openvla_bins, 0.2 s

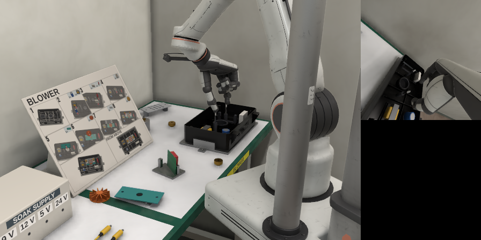R 144 -61 1500, 23 94 26, 61 -35 71, 35, tips 21 28 177, 22 105 178, 9 62 103, -14 57 88, -31 56 82. Camera 632, 0 -93 -37

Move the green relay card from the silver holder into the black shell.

98 137 96 138 142 137 65 128 128 128 128 128 128 128 128 128 128 128 129 128 128 129
